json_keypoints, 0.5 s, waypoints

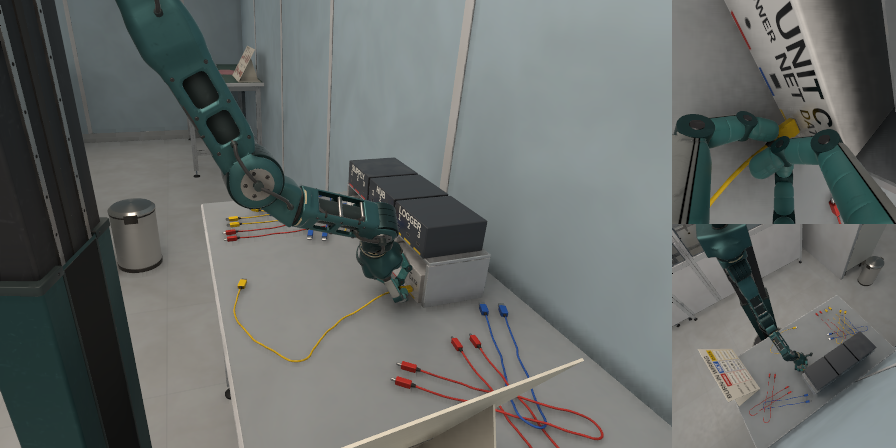R 520 213 27, 58 22 -79, 69 -64 33, 21, tips 0 -15 137, -18 -10 115, -18 10 136. Base. Camera 312 -667 596, 5 90 -42, 100 -4 3
{"arm": {"points": [451.2, 186.4, 120.9, 506.3, 226.2, 19.9, 534.5, 200.0, 33.2], "thumb": [0.0, -14.5, 137.1], "index": [-18.1, -10.5, 114.7], "middle": [-17.8, 10.3, 136.4]}, "base": [0.0, 0.0, 0.000]}

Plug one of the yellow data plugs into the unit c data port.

{"arm": {"points": [463.1, 188.9, 122.0, 526.3, 224.4, 25.5, 543.5, 208.1, 34.1], "thumb": [0.0, 9.7, 116.5], "index": [-18.1, -10.3, 115.9], "middle": [14.4, -6.9, 104.1]}, "base": [0.2, 0.0, -0.001]}
